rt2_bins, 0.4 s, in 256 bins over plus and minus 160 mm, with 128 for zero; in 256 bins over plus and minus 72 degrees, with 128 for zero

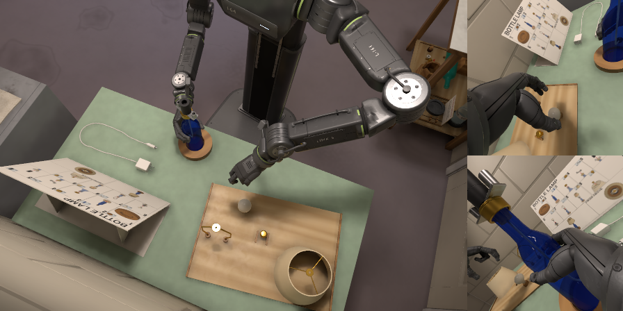R 435 -1 133, 24 97 -3, 97 -24 1, 47, tips 13 7 105, 18 67 106, 3 66 106, -11 68 103, -23 76 91. L 480 232 197, -10 5 -99, -86 50 11, 60, tips 12 -3 105, 20 -76 105, 6 -75 105, -8 -34 56, -18 -33 50. Base. Camera 789 371 1126, -33 -20 -92, -56 83 2

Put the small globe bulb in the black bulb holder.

0 128 128 128 128 128 128 154 128 128 128 128 128 128 128 128 128 129 128 128 128 128 128 139 143 105 127 125 156 65 128 128 128 128 128 128 128 128 128 128 128 128 128 128 128 128 128 128
